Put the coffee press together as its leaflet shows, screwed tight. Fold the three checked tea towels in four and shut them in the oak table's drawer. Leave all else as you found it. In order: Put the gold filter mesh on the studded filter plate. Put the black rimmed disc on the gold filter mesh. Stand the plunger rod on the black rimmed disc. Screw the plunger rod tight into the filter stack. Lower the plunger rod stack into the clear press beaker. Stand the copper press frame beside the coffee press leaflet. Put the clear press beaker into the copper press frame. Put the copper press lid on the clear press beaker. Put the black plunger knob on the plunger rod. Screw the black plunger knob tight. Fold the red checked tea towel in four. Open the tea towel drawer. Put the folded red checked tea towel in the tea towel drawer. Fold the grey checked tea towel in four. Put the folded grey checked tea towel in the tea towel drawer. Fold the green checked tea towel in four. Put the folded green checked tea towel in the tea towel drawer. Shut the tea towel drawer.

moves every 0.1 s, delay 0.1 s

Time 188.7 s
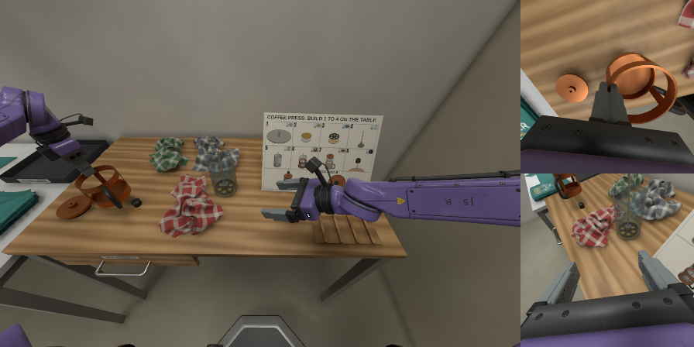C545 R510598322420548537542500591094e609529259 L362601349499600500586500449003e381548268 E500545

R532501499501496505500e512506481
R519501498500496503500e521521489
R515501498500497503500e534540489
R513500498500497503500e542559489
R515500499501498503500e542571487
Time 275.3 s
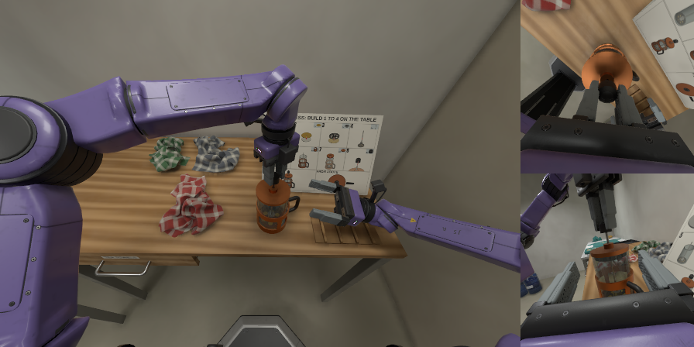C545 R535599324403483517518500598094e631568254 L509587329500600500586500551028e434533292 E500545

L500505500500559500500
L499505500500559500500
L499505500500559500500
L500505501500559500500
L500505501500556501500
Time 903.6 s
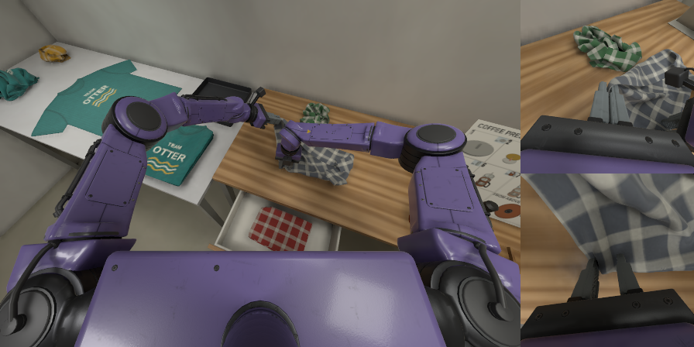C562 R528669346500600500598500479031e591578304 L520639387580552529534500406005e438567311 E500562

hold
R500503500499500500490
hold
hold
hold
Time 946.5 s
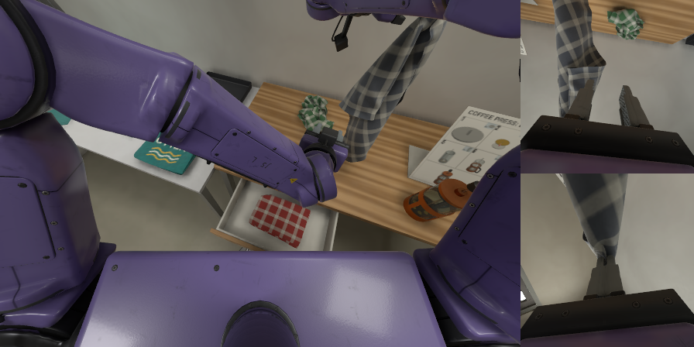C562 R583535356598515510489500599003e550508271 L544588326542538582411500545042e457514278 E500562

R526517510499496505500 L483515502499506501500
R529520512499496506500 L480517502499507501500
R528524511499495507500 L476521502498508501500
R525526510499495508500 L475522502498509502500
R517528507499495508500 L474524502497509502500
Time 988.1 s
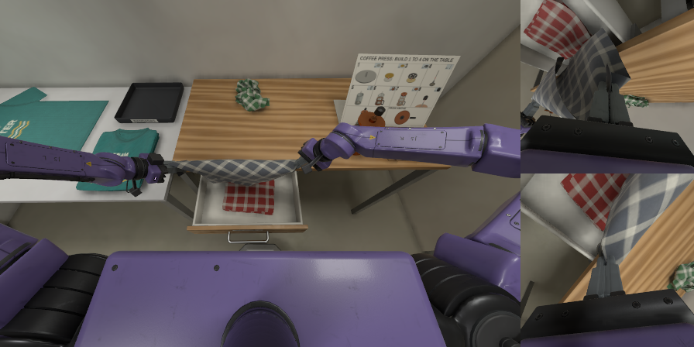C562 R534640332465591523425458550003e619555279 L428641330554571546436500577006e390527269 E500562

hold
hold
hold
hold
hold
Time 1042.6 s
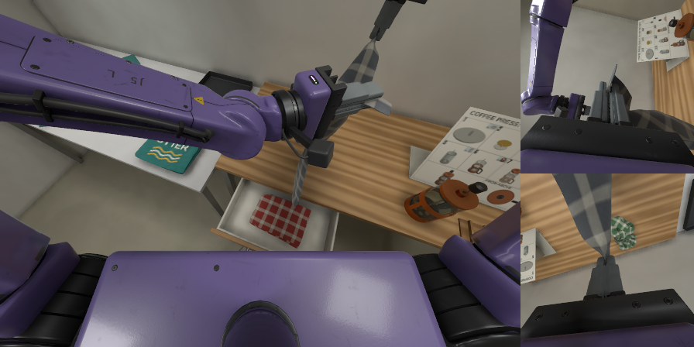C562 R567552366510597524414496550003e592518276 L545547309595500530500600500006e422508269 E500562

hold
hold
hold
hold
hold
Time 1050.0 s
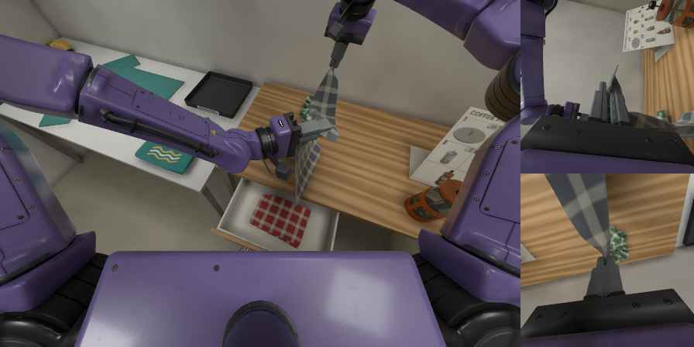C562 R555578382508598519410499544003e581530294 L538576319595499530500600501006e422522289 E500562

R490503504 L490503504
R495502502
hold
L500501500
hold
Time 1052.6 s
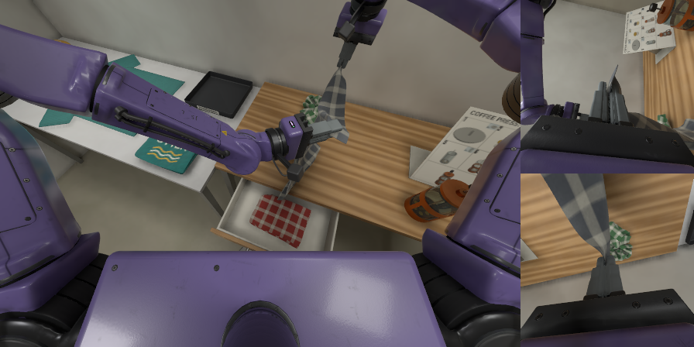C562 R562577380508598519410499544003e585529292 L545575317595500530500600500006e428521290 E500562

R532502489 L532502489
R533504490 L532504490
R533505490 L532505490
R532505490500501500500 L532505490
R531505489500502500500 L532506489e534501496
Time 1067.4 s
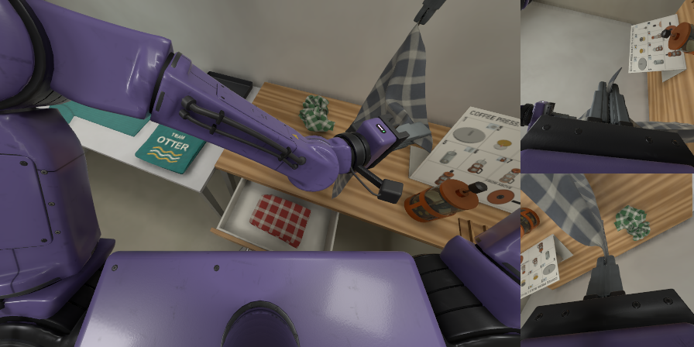C562 R586544364508598519425493566003e593518275 L574563303595500530500600500006e450517285 E500562

hold
hold
hold
hold
hold
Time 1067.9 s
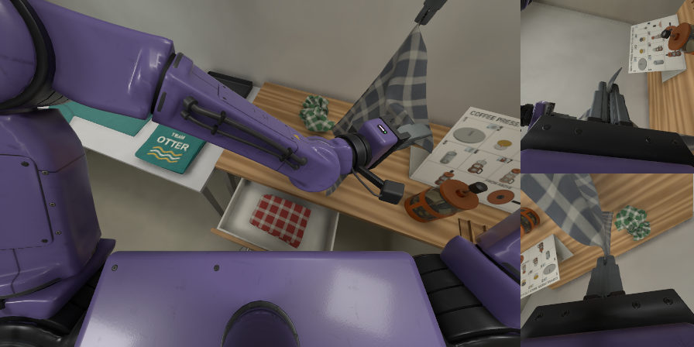C562 R586544364508598519425493566003e593518275 L574563303595500530500600500006e451517285 E500562

L499501500
hold
hold
hold
hold
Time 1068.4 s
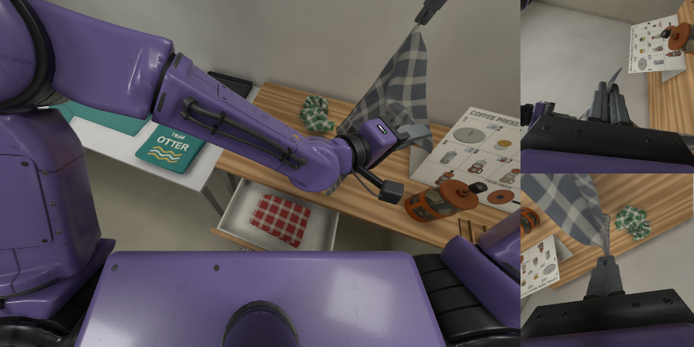C562 R586544364508598519425493566003e593518275 L574563303595500530500600500006e451517285 E500562

hold
hold
hold
hold
hold
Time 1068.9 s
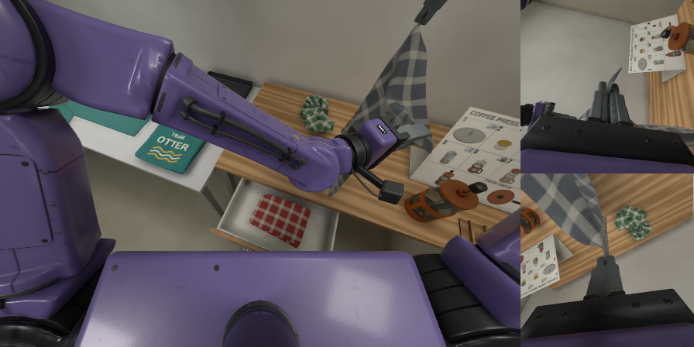C562 R586544364508598519425493566003e593518275 L574563303595500530500600500006e451517285 E500562

hold
hold
hold
hold
hold
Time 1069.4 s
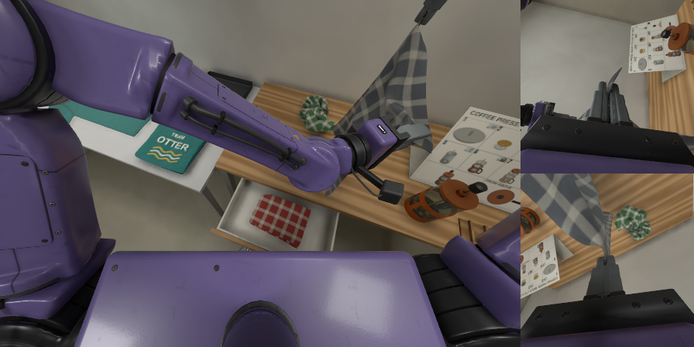C562 R586544364508598519425493566003e593518275 L574563303595500530500600500006e451517285 E500562

hold
hold
hold
hold
hold
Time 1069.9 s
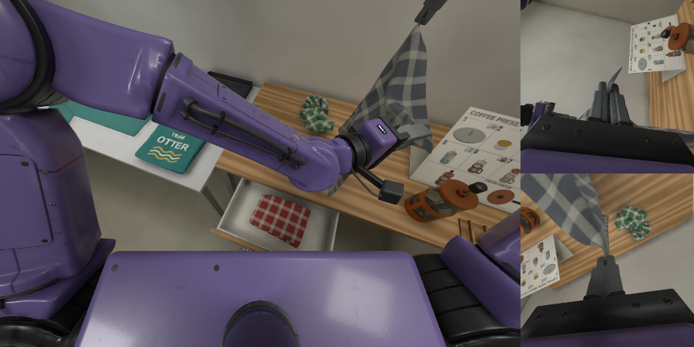C562 R586544364508598519425493566003e593518275 L574563303595500530500600500006e451517285 E500562

hold
hold
hold
hold
hold
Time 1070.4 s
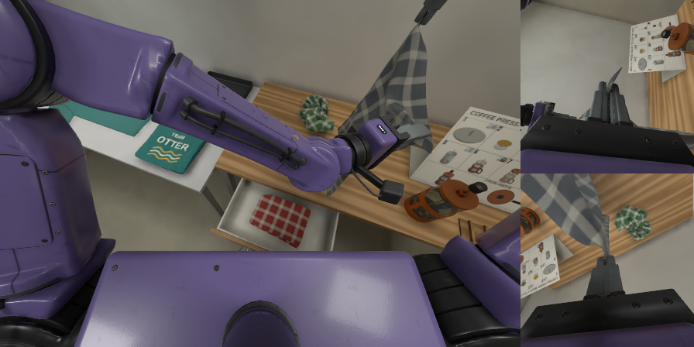C562 R586544364508598519425493566003e593518275 L574563303595500530500600500006e451517285 E500562

hold
hold
hold
hold
hold
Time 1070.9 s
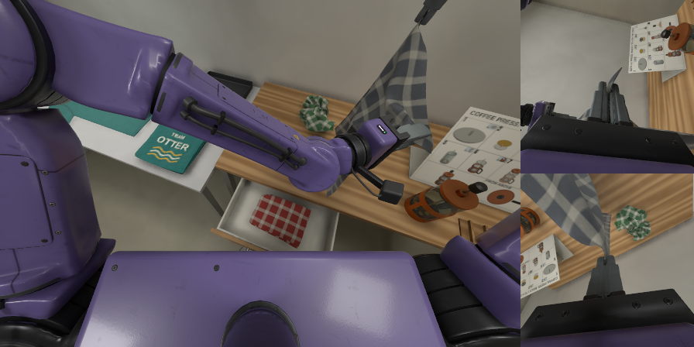C562 R586544364508598519425493566003e593518275 L574563303595500530500600500006e451517285 E500562

hold
hold
hold
hold
hold
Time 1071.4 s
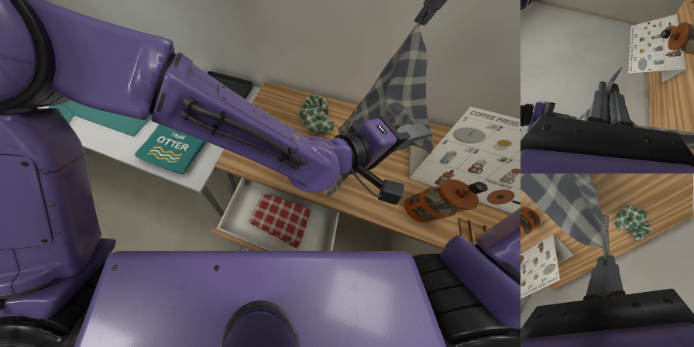C562 R586544364508598519425493566003e593518275 L574563303595500530500600500006e451517285 E500562

R498505501 L497503500
R496510502500499500500 L493507501
R492519504500498499500 L487512503e494501503
R488526506500497499500 L482516505501500500500
R484530508500496499500 L478519507
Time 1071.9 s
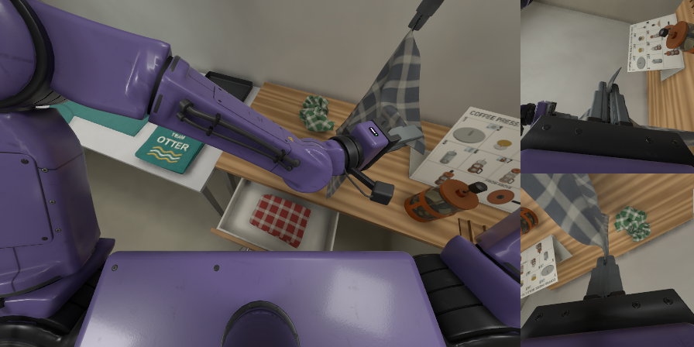C562 R585548365508598519424493565003e594519276 L571565303595500530500600500006e450518286 E500562

R481530509500496499500 L475520508
R478527510500496499500 L473520510
R475525511500496499500 L473519511
R472521513500495500500 L472518512
R471520514499495500500 L472517513
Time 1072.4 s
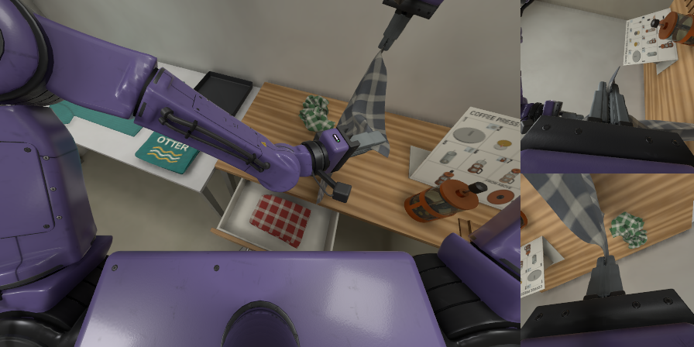C562 R576560369509598519421495561003e594522279 L560573307595500530500600501006e443521290 E500562

R471519514500495500500 L471516513
R471519514500496499500 L471517514
R471518514500496499500 L471516513
R471518513500496499500 L472515513
R472517513500496499500 L473514513
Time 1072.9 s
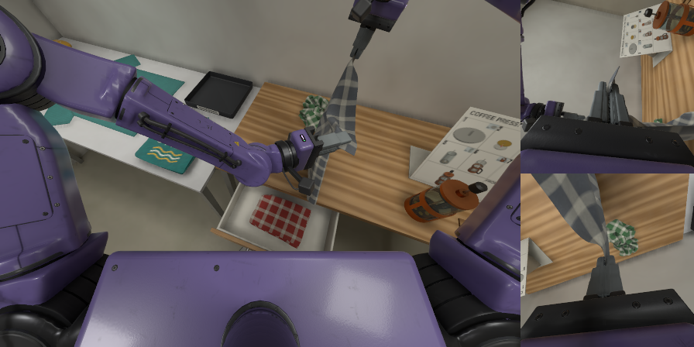C562 R564568376508598519417496555003e588524286 L548580313595500530500600501006e432526294 E500562

R474516512500496500500 L475514512
R479512510500497500500 L480511510
R486509507500498500500 L485508507
hold
R498502501
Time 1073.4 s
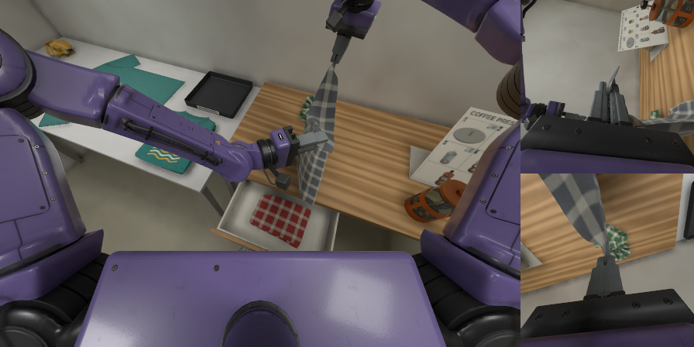C562 R554573380508598519414497551003e582527292 L539584317595500530500600501006e423530296 E500562

L500501499
hold
R499501500
R499501500
R499501500500499500500
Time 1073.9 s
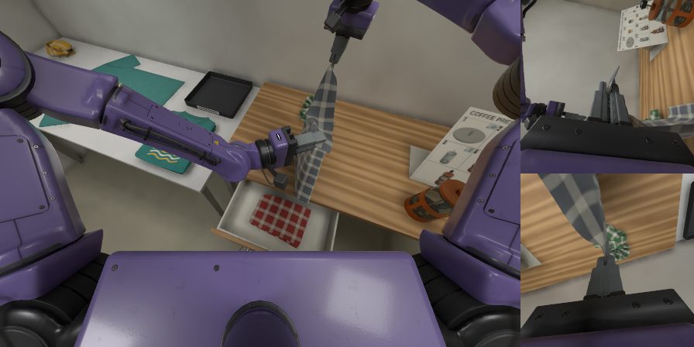C562 R554573380508598519414497551003e581528292 L538585318595500530500600501006e422531296 E500562

hold
hold
hold
hold
hold
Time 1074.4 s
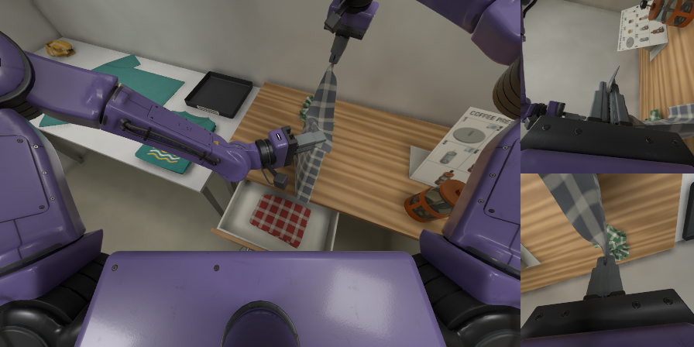C562 R554573380508598519414497550003e581528292 L538584318595500530500600501006e422531296 E500562

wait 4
R499503500 L499503500
R498505500 L498505501
R495510501501500499500 L495509502
R493513502502499499500 L493513502
R491518503 L491518503
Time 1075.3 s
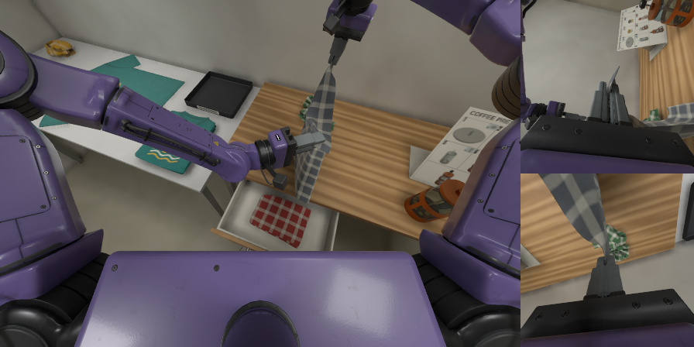C562 R553575381508598519414497551003e581528293 L538586318595500530500600501006e421532297 E500562

R489520504502498499500 L489521503
R488523504502498499500 L488522505e496513506
R486524504502498499500 L487524505499500500500
R486524505503499499500 L486523505
R486523505503499499500 L486523505
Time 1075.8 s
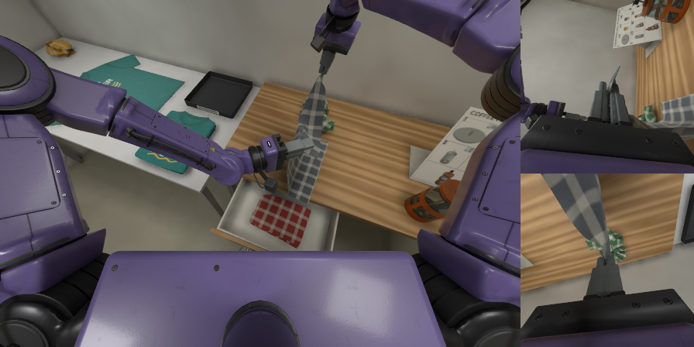C562 R549583382509597522413497548003e581530294 L533594319595500530500600500006e419537299 E500562

R485523505502498499500 L485523506
R485522505502498499500 L485523506
R483522506 L483523506
R482521507502499499500 L482522507
R480520508 L480521507
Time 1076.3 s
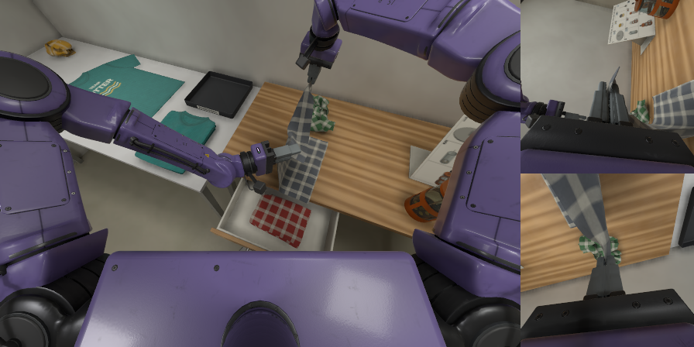C562 R542592384510596526412497547003e578534298 L527603322595500530500600500006e416544301 E500562

R479520508501499499500 L479520508
R478520508 L479521508
R479520508501499499500 L479521508
R481520508 L481521508
R483521507501498500500 L483521507
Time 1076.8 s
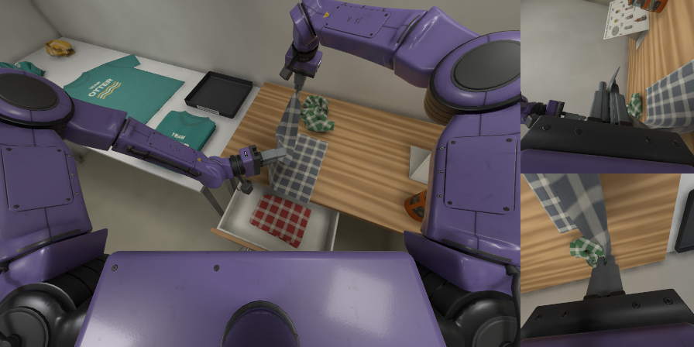C562 R533601388512596527411498546003e571539302 L518612325595500530500600500006e411549302 E500562

R486521505501498500500 L486521506
R490522504e491508504 L490522504
R495524502501499499500 L495523502
R500527501501499499500 L499524500
R504529499 L503525498500500501500
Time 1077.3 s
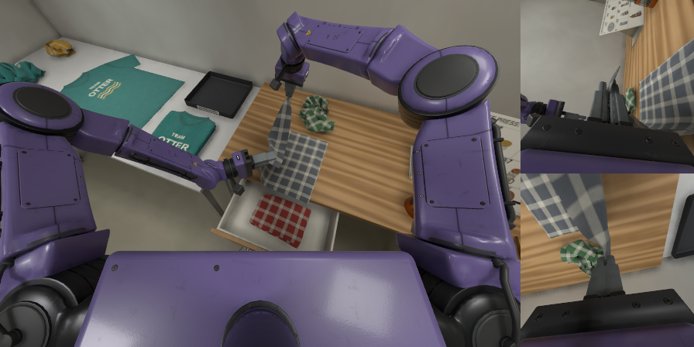C562 R528610390512595528410498544003e565544305 L512621328595500530500600500006e409555303 E500562

R507529498500498500500 L506523498499500502500
R511527496499498501500 L509522497499500505500
R515525495498499501500 L512520495498500507500
R519523493497499501500 L514519493497500508500
R522522492497499501500 L517517492497500509500
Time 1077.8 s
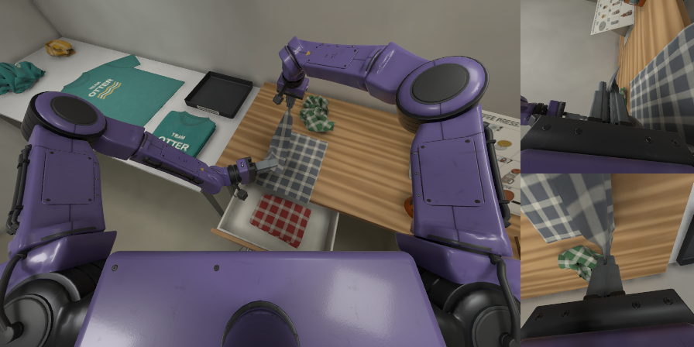C562 R531622389511595528409498542003e569548306 L515631327595504530496600499006e413561305 E500562

R524522491497499501500 L518516492497500509500
R524522491497499501500 L520516492497500509500
R524522491497499501500 L519517492497499509500
R522522492497499501500 L518518492497499508500
R521522492497499501500 L516518493497499508500
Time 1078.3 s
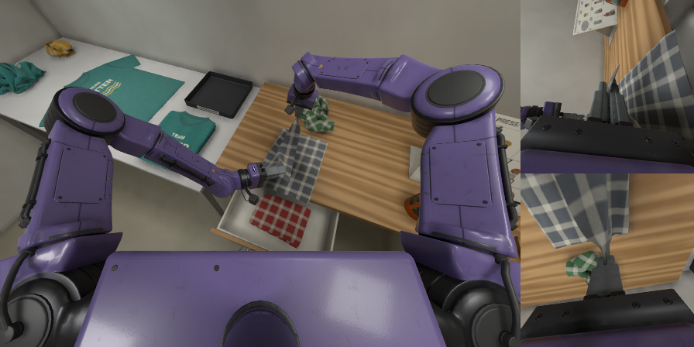C562 R541631386509597524409499541003e577550305 L522638324594518529483598494006e422560308 E500562

R520522492497499500500 L516518493497499508500
R520523492497499500500 L516518493497499509500
R520523492497499500500 L516518493498499509500
R520522493498499501500 L516518493498499508500
R519521493498499501500 L515517494498498507500
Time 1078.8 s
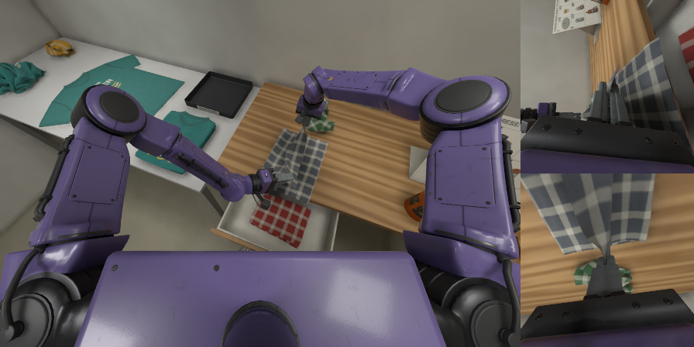C562 R550641383508598519408500539003e583554305 L530645320591530530472595490006e432560310 E500562

R516519493498499501500 L513516494497498507500
R513517494498499501500 L511514494498499506500
R510512496 L508511496498499505500
R507509497499499500500 L505507497
L503504499
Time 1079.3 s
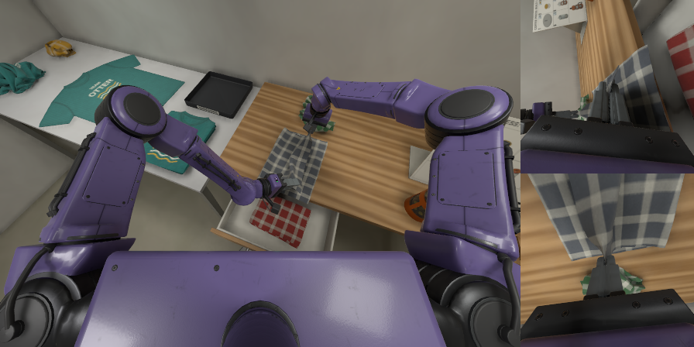C562 R556648380507598517408500538003e588558304 L535652318587539530463592487006e441561310 E500562

L501502499500500501500
hold
hold
hold
R500501500
hold
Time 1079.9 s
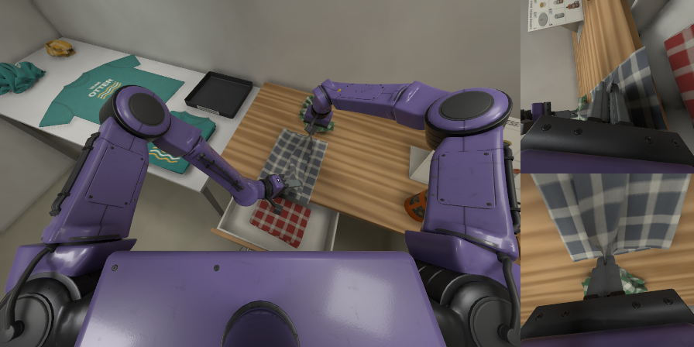C562 R557649380507598516407500538003e588558304 L536653318586541531461591486006e443561310 E500562

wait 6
R502503500499500499500 L501502500
R504505499499500498500 L503504499500500501500
R507510499497500496500 L507508498499500503500
R510513499497500494500 L510511496499499504500
R513517499495501492500 L513513496498499505500
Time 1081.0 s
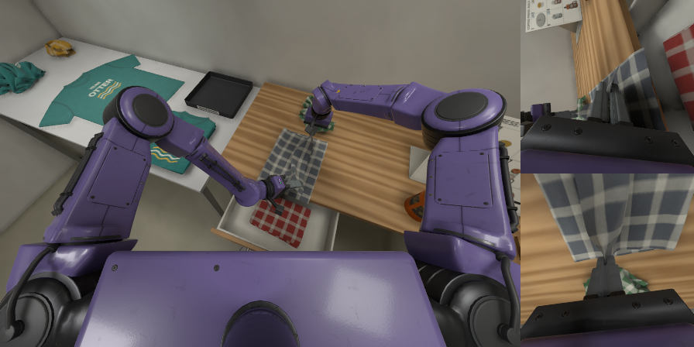C562 R559651379510599514407503538003e588559304 L537654317585543530460590486006e444561310 E500562

R516519498495501490500 L513514496498499505500
R516520498494501489500 L513514497498499505500
R516521498494500489500 L512514497499498505500
R515520498495500489500 L511514497499498505500
R514519497495500490500 L510513497499498504500
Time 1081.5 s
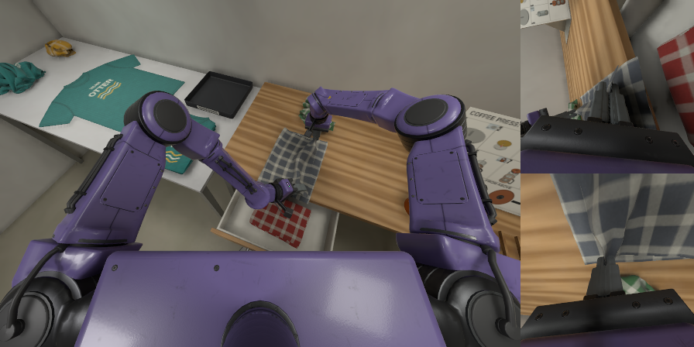C562 R565659379524597506409520538003e581564307 L543660316581549531454587483006e452562309 E500562

R512514498496500492500 L508510498499499503500e507505499
R509510499497500494500 L505507499499499502500e500508501
R504506499 Le498505501
R501503500
R500502500500500499500
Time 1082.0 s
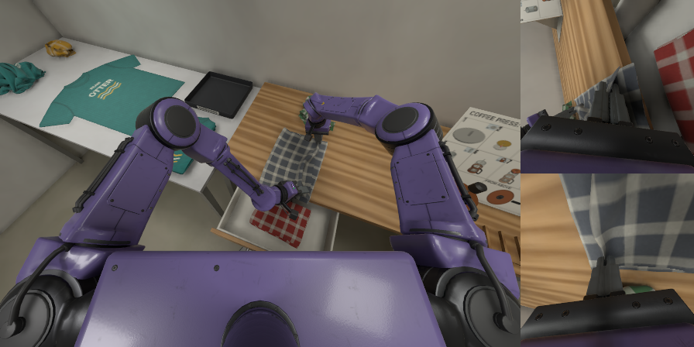C562 R570664378533594501412530536003e575570309 L546663315579553531451585481006e456565308 E500562

hold
hold
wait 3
R500500499
hold
hold
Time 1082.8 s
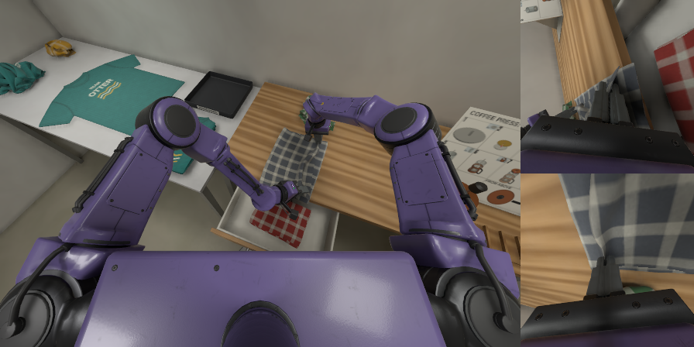C562 R570664378534594501412531536003e575570309 L546663315579553531451585481006e456564308 E500562

hold
hold
R500501500500500500521 L500501500500500500512
hold
hold
hold
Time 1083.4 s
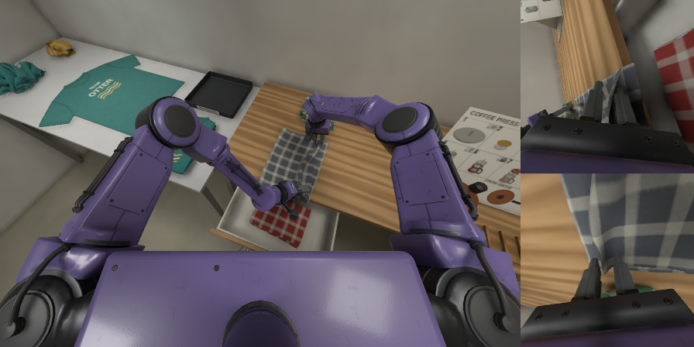C562 R570664378534594501412531536024e575570309 L546663315579553531451585481018e456565308 E500562

R499501500500500500519
hold
L500501500500500500503
R500498500 L497499498
R501495500 L494496496
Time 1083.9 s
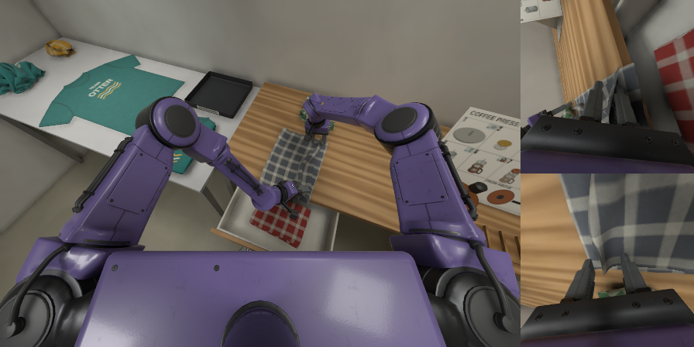C562 R569664378534594501412531536043e575570309 L546663315579553531451585481020e456565308 E500562

R501488500 L487492492
R500481499 L480487488
R499476499 L475484484
R500474500 L472482482
R500474500 L472482483
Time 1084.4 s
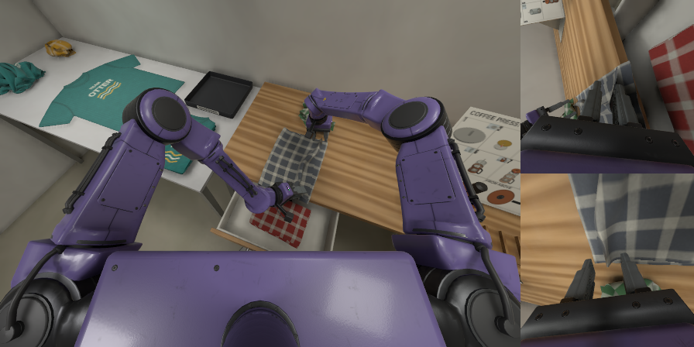C562 R569658378534594501412531536043e576565308 L540659312579553531451585481021e452559308 E500562

R500474500 L473482483
R500478500 L477485486
R500484500 L483489489
R500491500 L490494494
hold
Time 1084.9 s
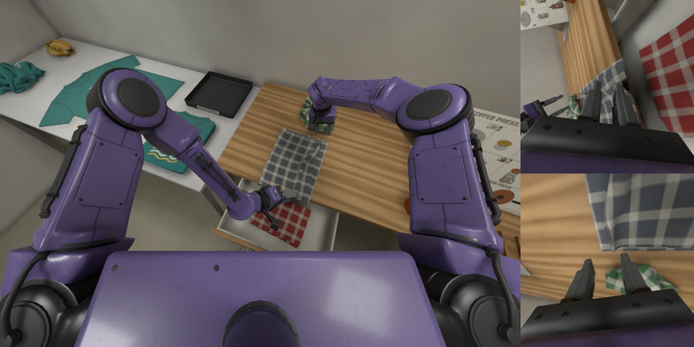C562 R570648378534594501412531536043e578559307 L529651305579553532451585481021e445551308 E500562

hold
L500501500
hold
hold
hold
R497501496500501501460 L501501502499500501479
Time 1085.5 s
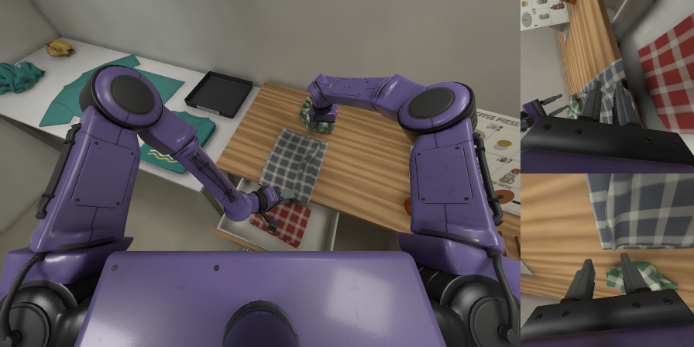C562 R570647378534594501412531536043e578558307 L528650304579553531451585481021e444551308 E500562

R493501491500501503460 L501502505499500503500
R486502482500502506475 L503503509498500506500
R481504475500502508500 L504504512496500509500
R476507470500503511500e519488491 L506505515495501512500
R475510468500504512500 L507506517494500514500
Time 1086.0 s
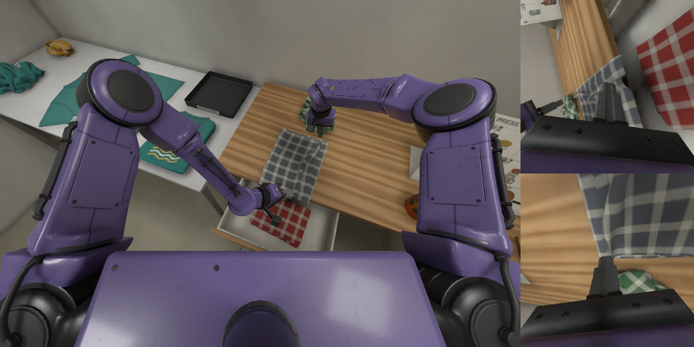C562 R565647372527596501411525538000e582555306 L529651307575559530445581478000e446548306 E500562

R476513468500504513500 L508508517494500515500
R479515471500504514500 L509508516494500515500
R483517475500504514500 L508510514494500515500
R487519480500504514500 L508510512494500515500
R491522484500504511500 L508513511495500512500
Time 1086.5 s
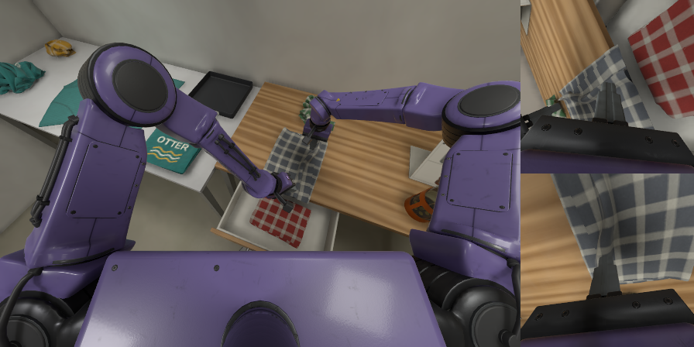C562 R555653360508600500410507544000e591554302 L532654314560576523429564472000e456540301 E500562

R495525488 L509516510497500509500
R498527491499501503500 L510522508
R500528494 L510525505
R500524496 L508523503e507521507
R501518497 L505517501e502517507
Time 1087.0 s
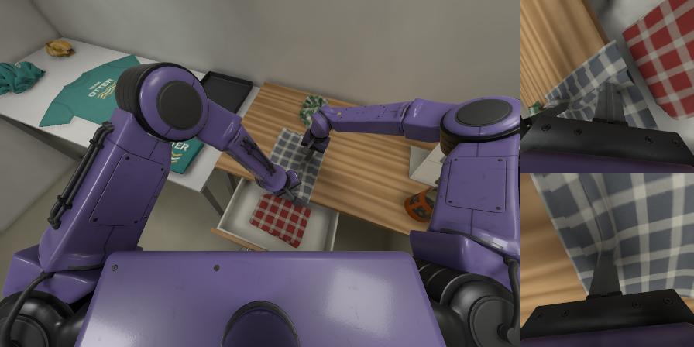C562 R554663355500600499411500546000e596560301 L536662318552583520423556470000e467542298 E500562

R501510498 L503509500
hold
R500502500 L500502500
hold
hold
hold
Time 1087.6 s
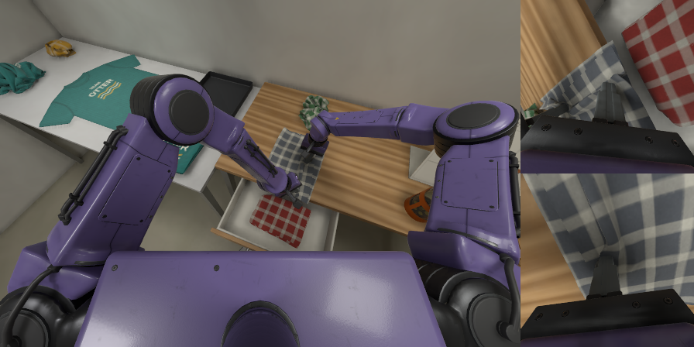C562 R554667355500600499411500546000e595562302 L537666318552583520423556470000e468547300 E500562

hold
R500494498501500500519 L496495498501499498519
R500486497 L492488496502498495500
R500476496 L487480493504496492500
R499471495 L484476490504495490500
R499468494 L481473490505495489500
